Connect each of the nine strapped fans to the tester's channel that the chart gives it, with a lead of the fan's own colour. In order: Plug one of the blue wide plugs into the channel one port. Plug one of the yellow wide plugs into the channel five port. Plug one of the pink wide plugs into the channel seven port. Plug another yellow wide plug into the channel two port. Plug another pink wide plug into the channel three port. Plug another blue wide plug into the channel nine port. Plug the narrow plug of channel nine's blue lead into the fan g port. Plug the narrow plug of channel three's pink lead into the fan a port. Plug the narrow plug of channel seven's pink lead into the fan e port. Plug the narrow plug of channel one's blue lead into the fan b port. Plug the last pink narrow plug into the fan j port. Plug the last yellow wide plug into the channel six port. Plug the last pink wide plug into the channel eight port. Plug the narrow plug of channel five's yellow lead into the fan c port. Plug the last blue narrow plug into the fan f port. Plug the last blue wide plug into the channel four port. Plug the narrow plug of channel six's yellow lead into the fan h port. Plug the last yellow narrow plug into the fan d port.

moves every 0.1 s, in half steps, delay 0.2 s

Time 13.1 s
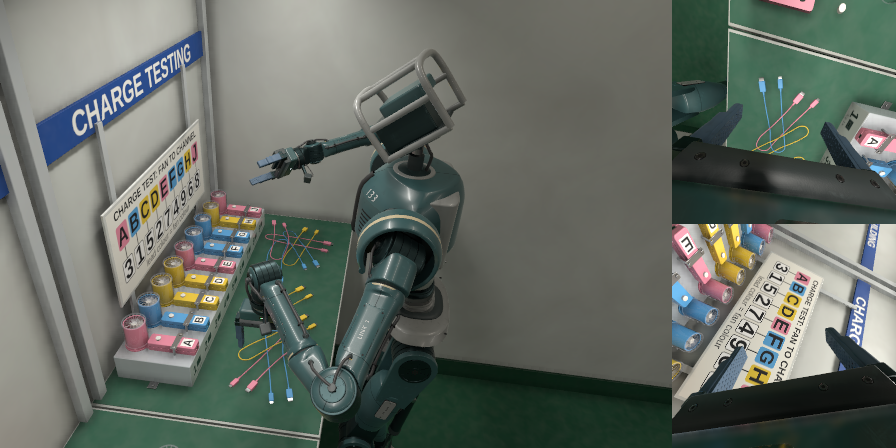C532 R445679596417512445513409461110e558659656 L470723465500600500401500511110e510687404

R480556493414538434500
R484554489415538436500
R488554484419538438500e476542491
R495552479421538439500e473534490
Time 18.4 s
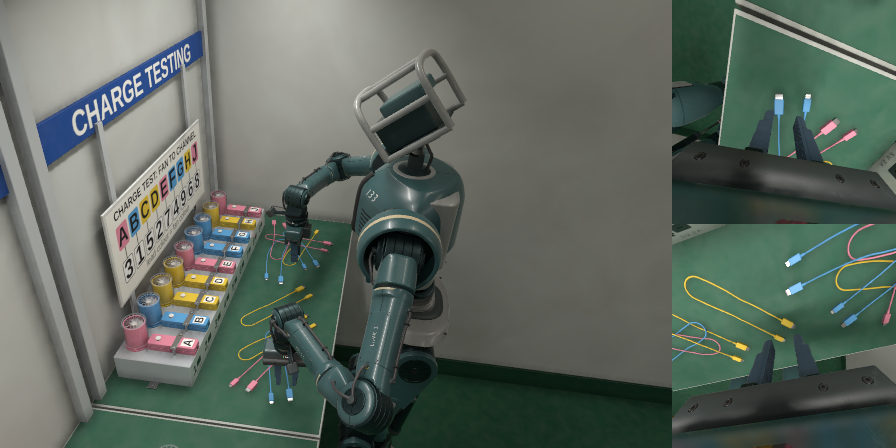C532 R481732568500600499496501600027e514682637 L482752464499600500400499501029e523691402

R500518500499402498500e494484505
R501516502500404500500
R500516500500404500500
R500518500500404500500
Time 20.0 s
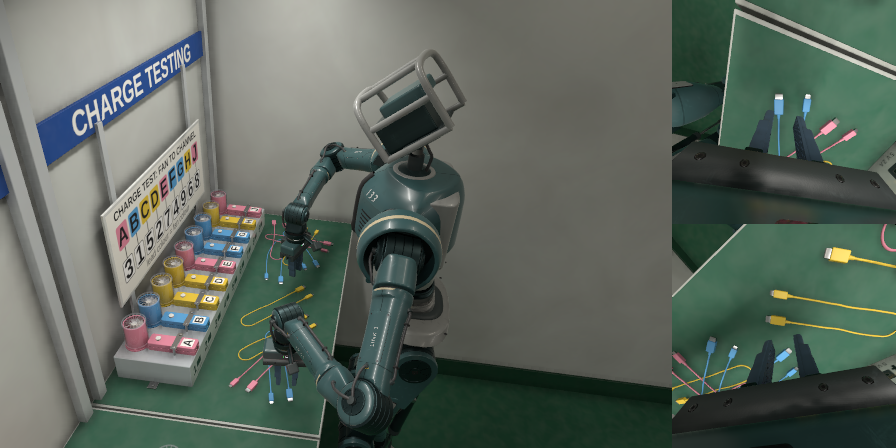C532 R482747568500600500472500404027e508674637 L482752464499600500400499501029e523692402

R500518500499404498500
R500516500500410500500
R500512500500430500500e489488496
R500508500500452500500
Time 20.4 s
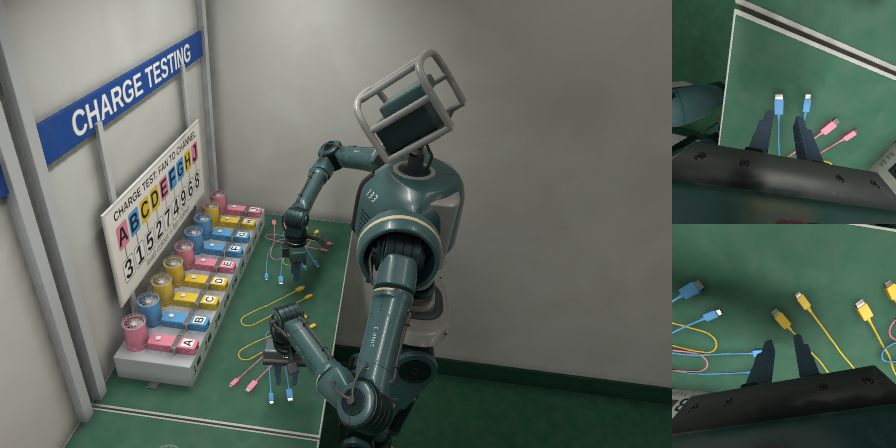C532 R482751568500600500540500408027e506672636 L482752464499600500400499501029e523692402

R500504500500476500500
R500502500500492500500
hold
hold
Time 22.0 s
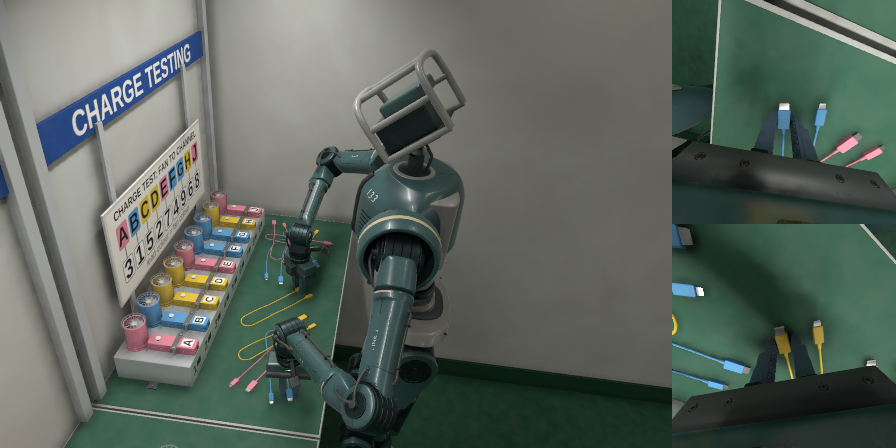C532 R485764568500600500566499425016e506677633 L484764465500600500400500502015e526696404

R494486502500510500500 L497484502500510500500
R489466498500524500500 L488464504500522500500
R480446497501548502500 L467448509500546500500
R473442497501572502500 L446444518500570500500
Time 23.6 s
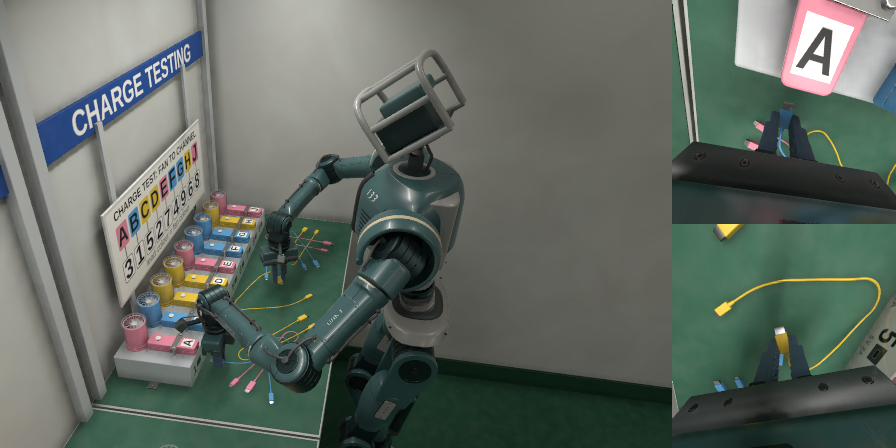C532 R467753566500600500402500478015e505684629 L435755480501600501510499599015e489695429

R474500495500600500500e495516484 L500500500
R473502497501600502500e495514484 L500500500
R473500497501602502500e497516482
R474500495500602500500e497520480
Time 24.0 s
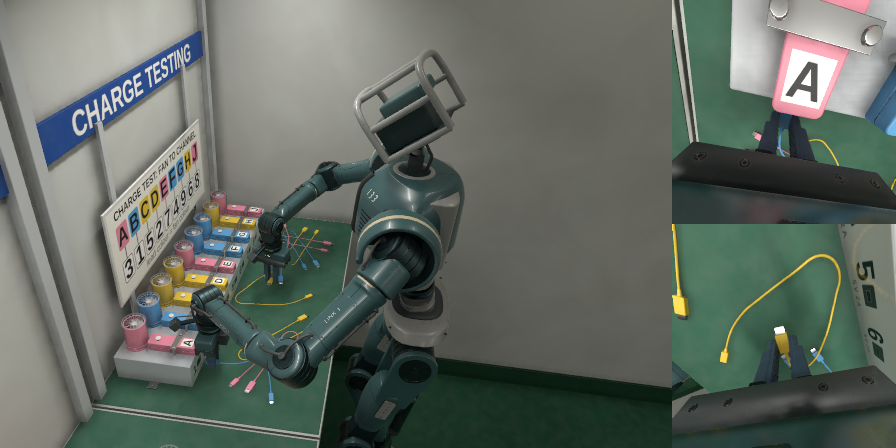C532 R462753565500600500413500550015e505688625 L433756480500600500511500599015e488695429

R472500496500602503500e496518481 L500500500
R470502497501598502500
R460504500500584500500
R450508500500566500500
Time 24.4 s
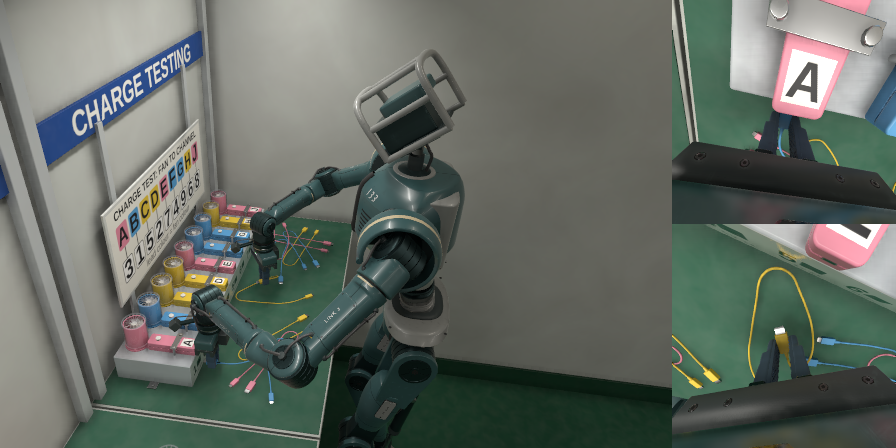C532 R456754564500600500470500595015e504692621 L433756480500600500511500599015e488695429

R451510504501540502500
R458508504
R475504503498502501500
hold
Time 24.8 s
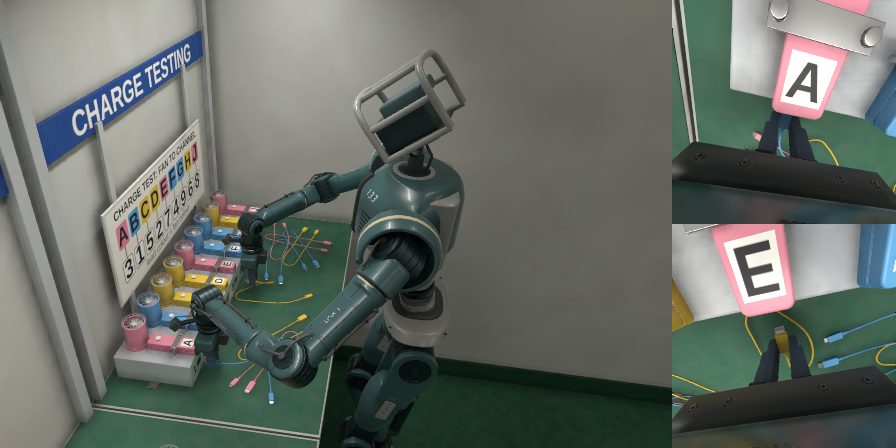C532 R446755564500600500510500599015e500693615 L433756480500600500511500599015e488695429

hold
R500500500
R497500500
R488500501500502500500 L494502499499502498500
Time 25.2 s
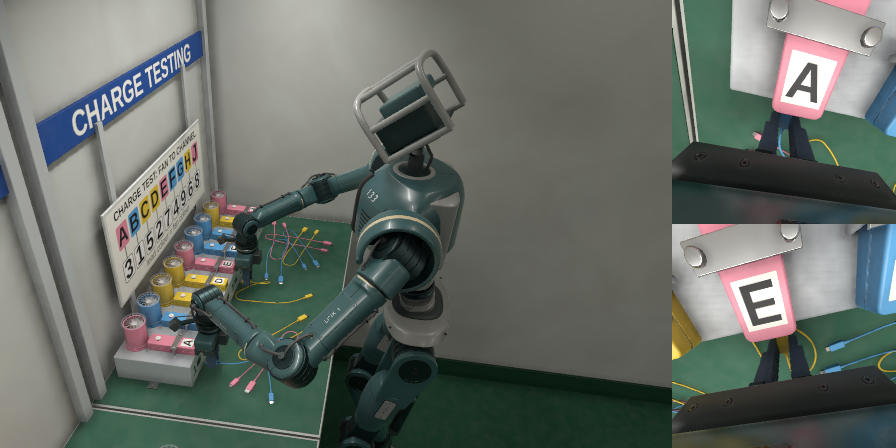C532 R444756564500600499511501599015e500693615 L433756480500600500511500599015e488695429

R481500504501504502500 L492502499498502497500
R481502504 L490502500
R484502502 L491500502499500498500
R481500501 L490500500
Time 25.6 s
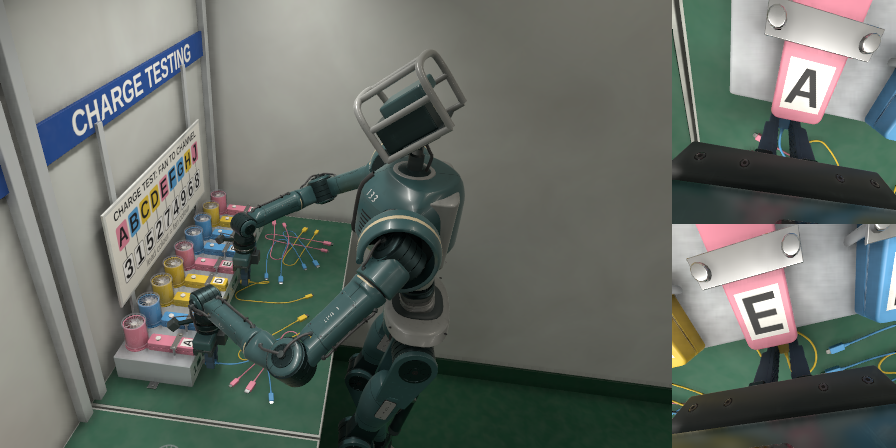C532 R441756565500600500512500599015e499692613 L432756480501600499512501599015e487695431

R477500502498500501500 L487500502
R471500504 L480500503
R471500504 L475500503
L471500504
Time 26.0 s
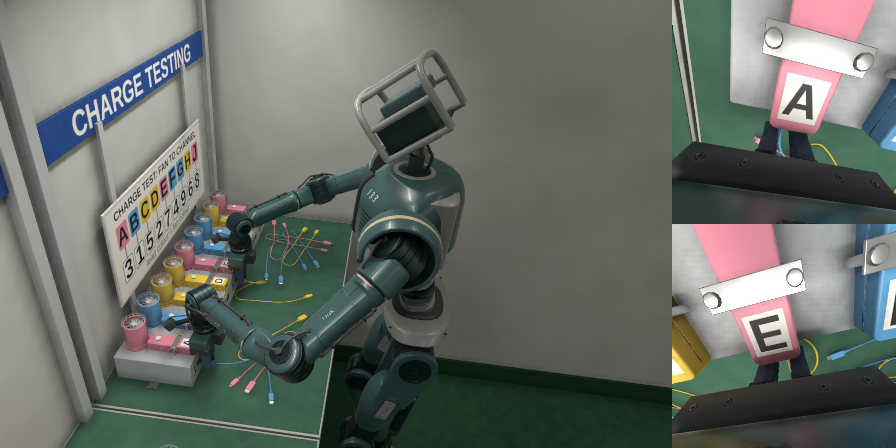C532 R438756565500600499512501599015e497692611 L430756480502600499512501599015e485695433

R478500504 L466502505
R487500502
R496500501 L480502503
R498500501 L488502501e502494489
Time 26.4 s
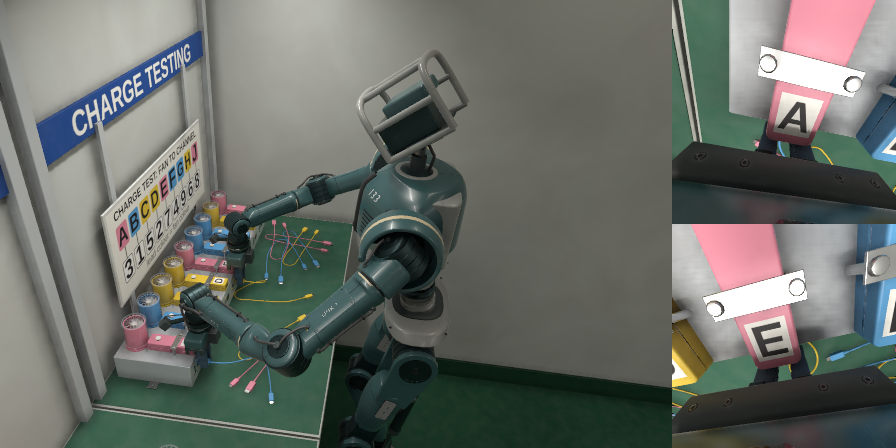C532 R438756565501600499512501599015e497692610 L428756481504600498512501599015e484694436

L497500500
L500500500
hold
hold
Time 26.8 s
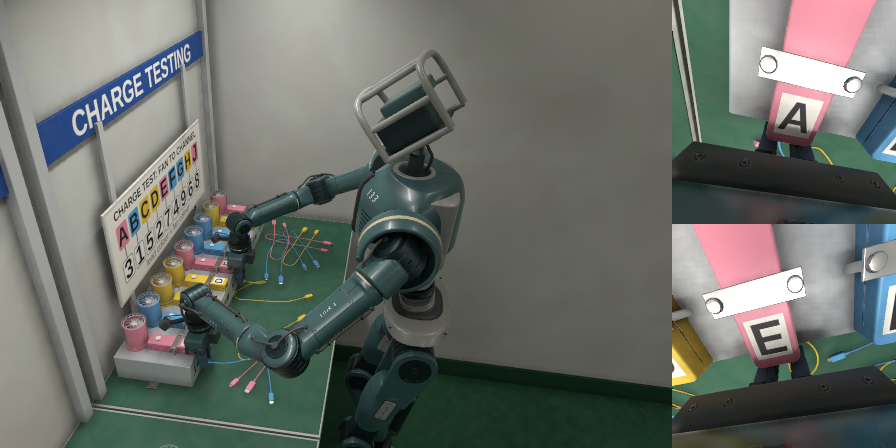C532 R438756565500600499512501599015e498692612 L428756481502600499512501599015e484694434

R498500501500500500510 L498500501500500500510
R498500501500500500509 L498500501500500500509
R498500501
hold
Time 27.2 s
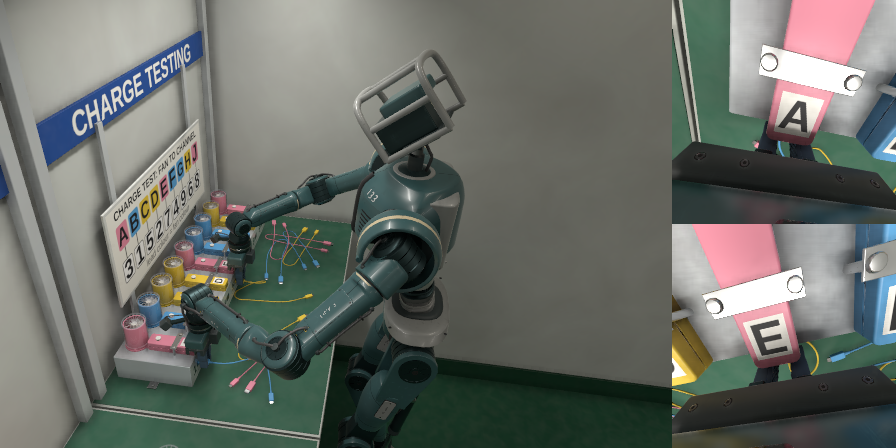C532 R438756565500600499512501599021e498692611 L428756481502600499512501599024e484694434

R502498499501502502504 L503498498500502500504
R513488501500506500500 L514488499500508500500
R525476507500514500500 L530474503500518500500
R534468537500526500500 L554466520501544502500
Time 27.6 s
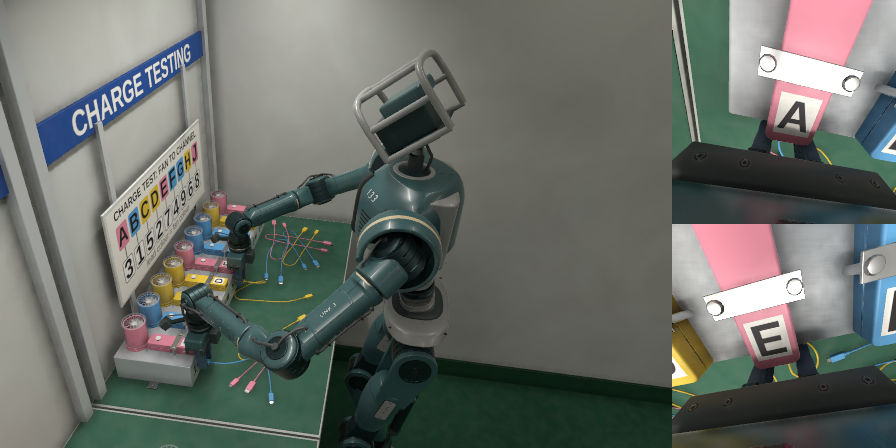C532 R438756565499600499513501599028e498692612 L428755481502600499513501599028e485694433

R538468569498538501500e541488569 L576468543501570502500
R531480599497542500500 L586480566500590500500
R519492617497542500500 L586492580500600500500
R514500624497542500500 L584500584502602499500
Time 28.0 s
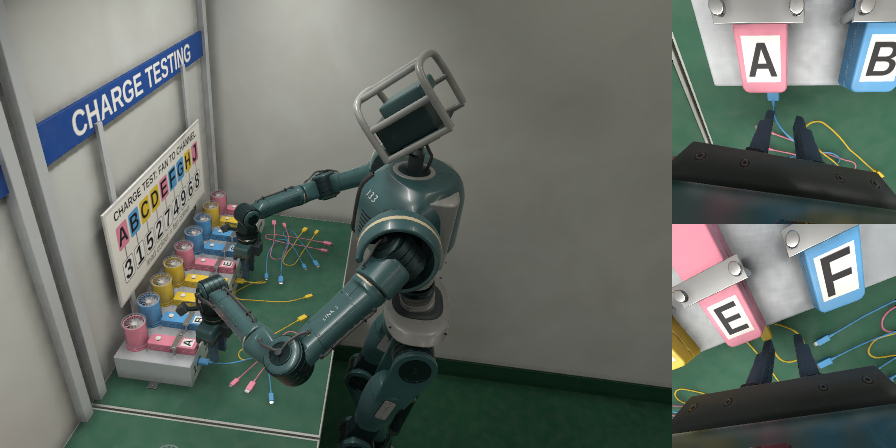C532 R445749575498600499534502594028e506690625 L441749487500600499549501587028e487693429

R512500628497542502500 L586500586502604499500
R512500625497542502500 L586498586502604499500
R512500625498542501500 L586500586503604500500e475500551
R512500625498542501500 L586504586503604500500
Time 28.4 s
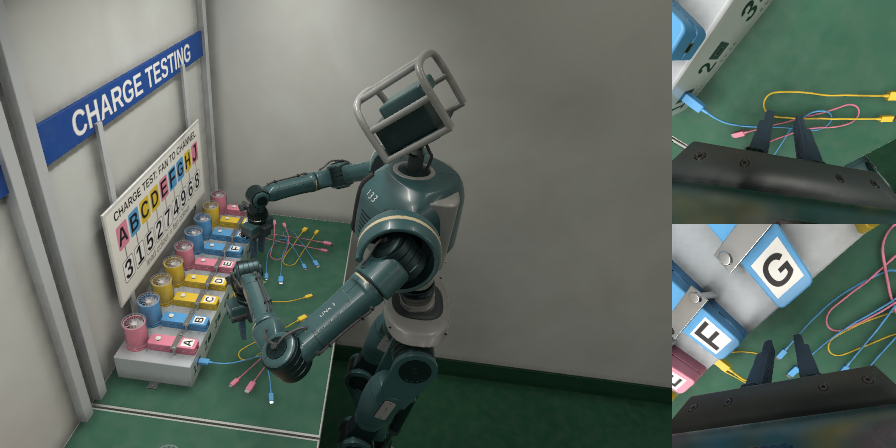C532 R448749602497600497561504579028e519687637 L459749505500600499596501529028e484695436

R512500625500540503500e540474535 L586506586500602500500
R512498625500540503500e534472530 L583512586500592500500
R511498626500542503500 L577518577502580499500
R511498626500542503500 L558518559502558499500
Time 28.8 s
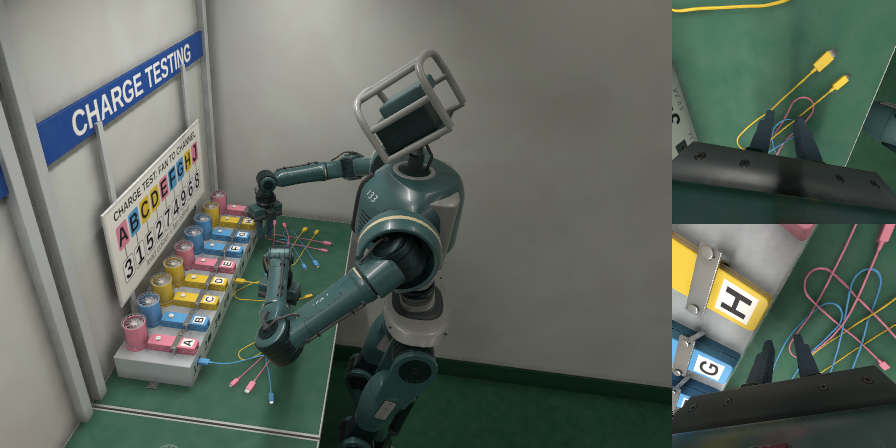C532 R451749628495600497582506557028e527682645 L477750523499600500590501456028e479695451

R513500622500540503500 L538514539500536500500
R512500618500540503500 L519508519500518500500
R511506609500536503500
R506518572500524503500 L500500500
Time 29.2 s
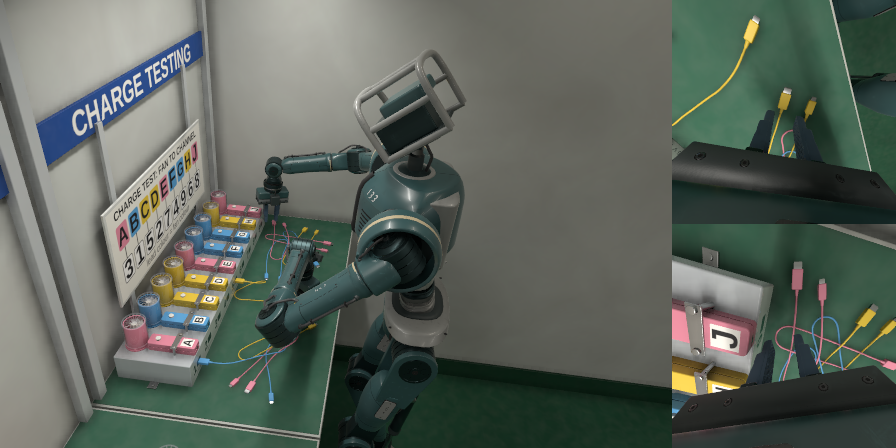C532 R453749655493600498595508530028e530679647 L488753534500600500567500425028e478697461

R503528535501512502500
R500522510
hold
hold
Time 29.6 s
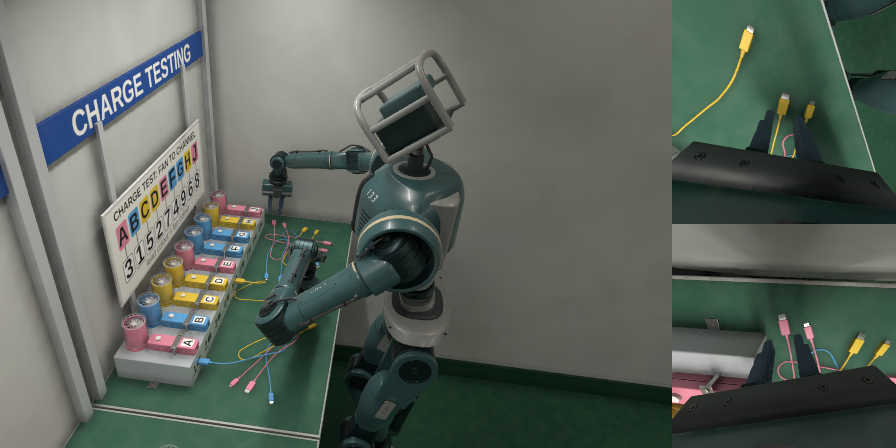C532 R454753668491600499599509515028e529681646 L489753535500600500566500425028e478697460

R502500499
hold
R500502500500500500496 L498504501
R499514498 L498516501
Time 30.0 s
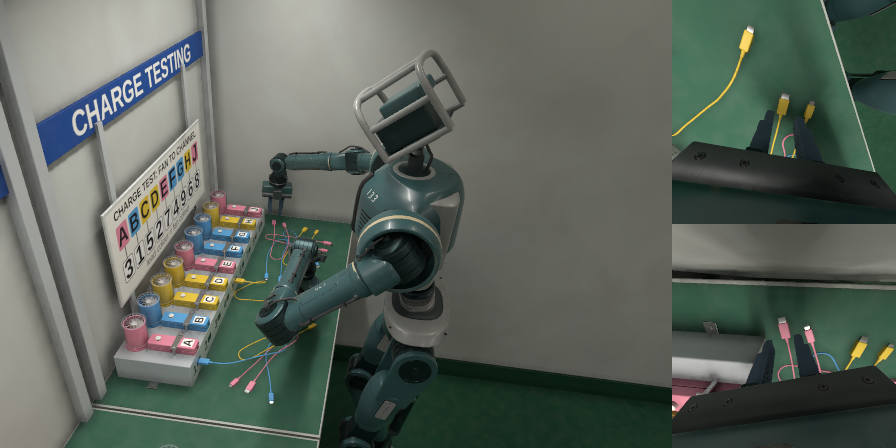C532 R454753668491600499598509515028e529681646 L489753535500600500566500425028e478697460

R496528498 L498530501
R498538497 L498540501
R498540497 L498544501
R500536500 L500538503
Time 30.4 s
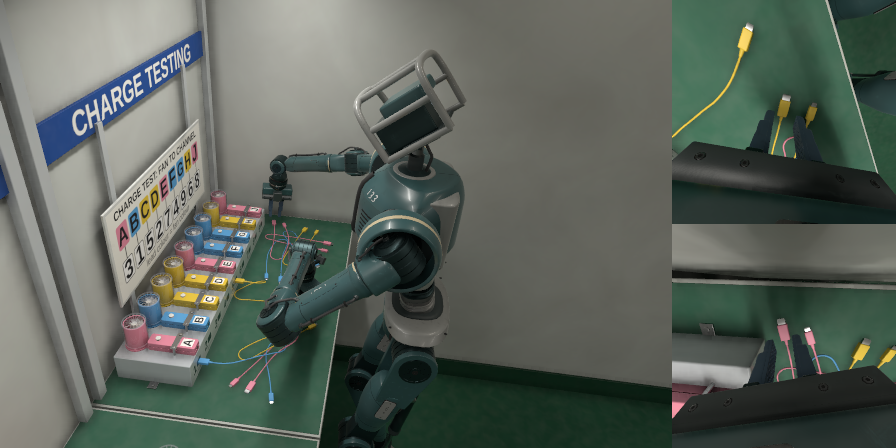C532 R454757668491600499598509515024e527683644 L488758535500600500566500425028e480698461

R498528501 L501528502
R500514500 L500516500
R499504498
hold
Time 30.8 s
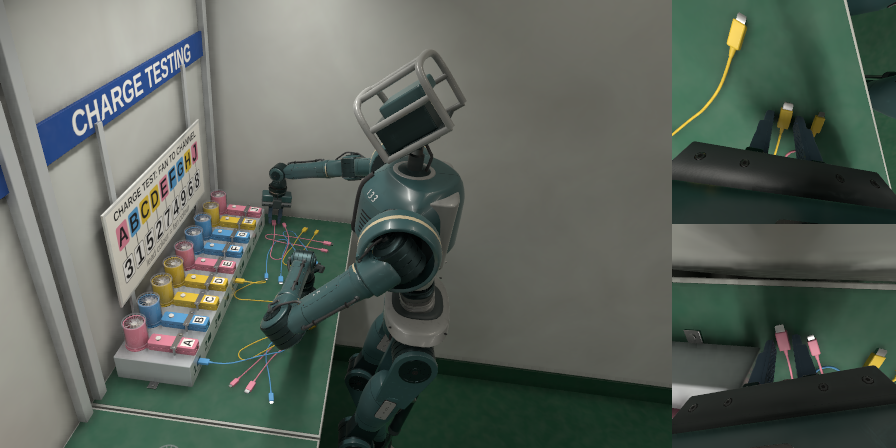C532 R454764668491600499598509515024e525686642 L488765535500600500566500425028e481700461

R498500501499500498476 L499504498500500500472
R500500500
R500500500500500500500
hold
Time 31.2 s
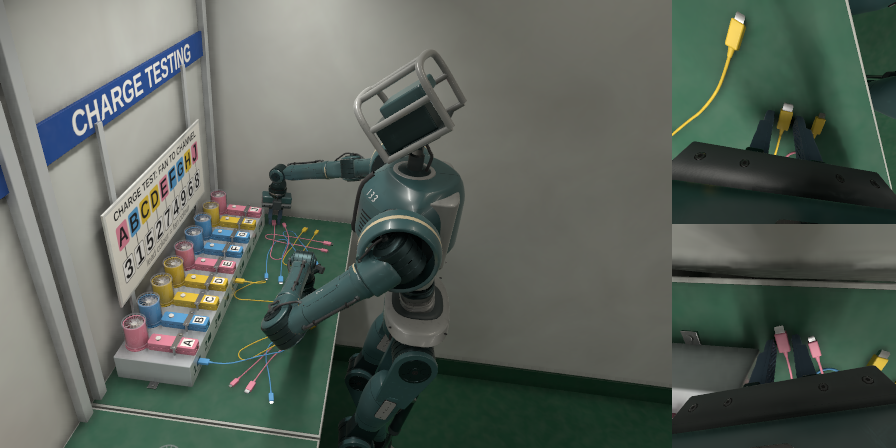C532 R454764668492600498599508515016e524686641 L488765535500600500566500425019e481700461

hold
hold
R506482495502492499500 L495484496500490500500
R512462489500482497500 L487464492500474500500
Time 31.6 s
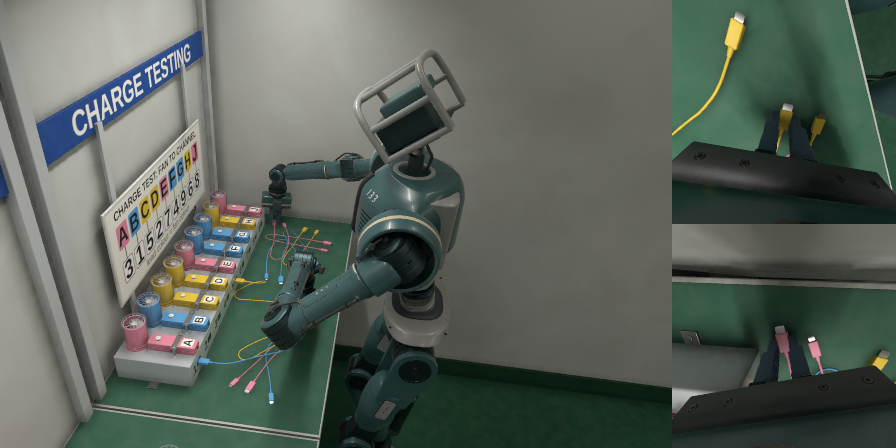C532 R454764668492600499598509515015e525686642 L488765535500600500566500425015e481700461

R517440470499466496500 L467446479500448500500
R518432447499452496500e537464530 L450444465499424498500
R506450414502440496500e520474520 L431460454499406498500
R491478387502430496500 L422482448500398500500
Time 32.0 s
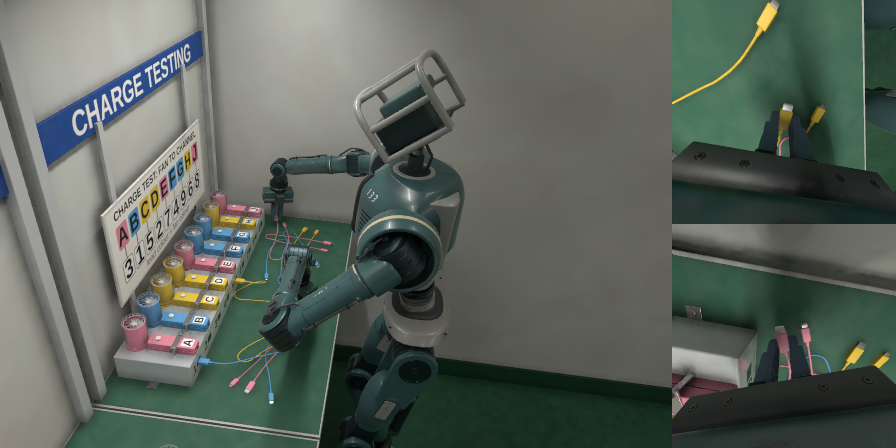C532 R457753662494600498593506537015e532680647 L482755531500600500588500453015e480699456

R484498373502428496500 L417496444500396500500
R482500371502428496500 L416496443500396500500
R481500370503428498500 L417496444499394498500
R479502374503430498500 L417496444499394498500
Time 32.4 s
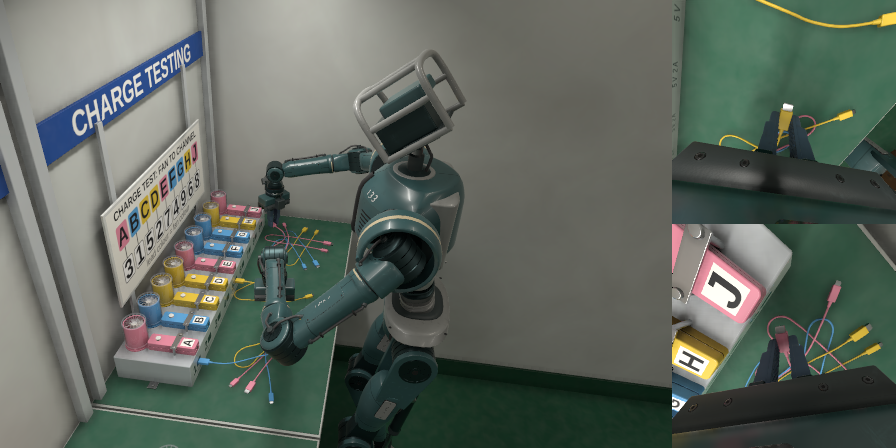C532 R455750636498600498562503579015e529681646 L465752519500600501596499526015e483700447

R478508382503434498500 L417496444498394501500
R477514398502442499500e453516467 L417496444498396501500e502496486
R477522435500462500500 L420502449498404501500
R478530474500484500500 L425510459500418500500
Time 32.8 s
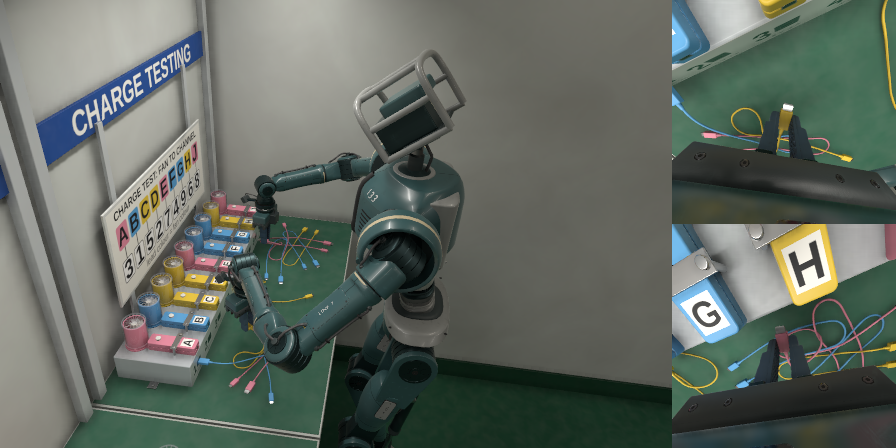C532 R450752611499600500518500598015e520686639 L447751508500600500551500586015e485700443

R486522495 L444524474500448500500
L466532490500476500500
R500500500 L484522499
L496508501
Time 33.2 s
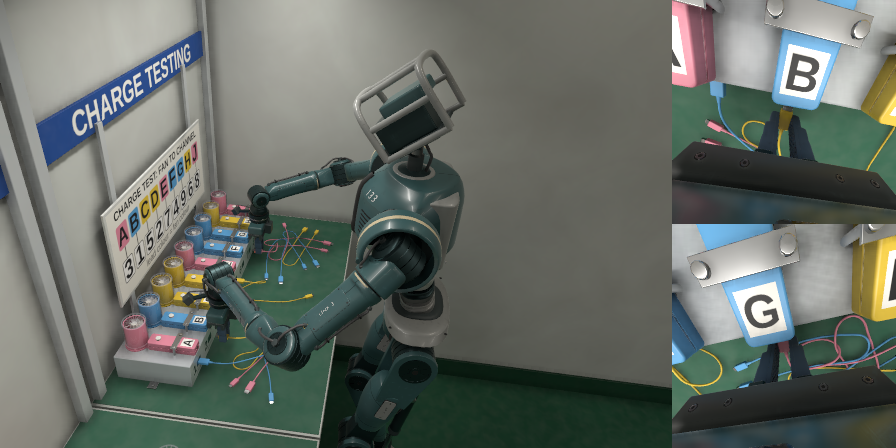C532 R447756608499600500511500599015e517687636 L435755501501600500511499599015e484700445

hold
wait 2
R494500499 L496498501498500501500
R490500500497498500500 L488496501
R486500501 L487498502
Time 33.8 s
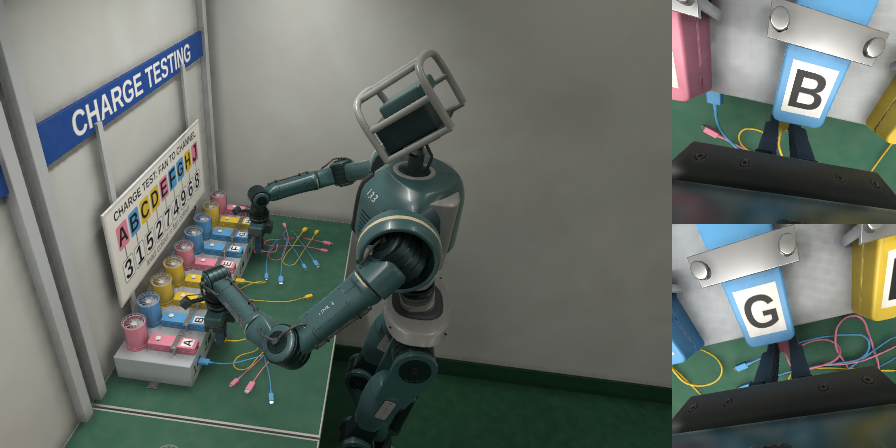C532 R447756608499600500511500599015e516687636 L434756502500600500511500599015e484700446

R485500503 L487500502
R481500501 L481500501
R475500503 L475500503
R470500503 L470500503
